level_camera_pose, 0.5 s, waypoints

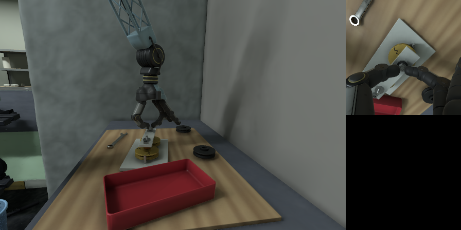R -86 194 656, 0 100 0, 80 0 60, 8, tips 0 -19 159, 30 122 160, 0 13 161, -30 121 160. Camera 299, 1 21 98, 100 -2 0
R478548414500600500580500560008t500500500i500500500m500500500r500500500

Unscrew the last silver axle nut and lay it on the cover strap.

R478549414500600500553500585000t500511494i500488509m500488492r500489509
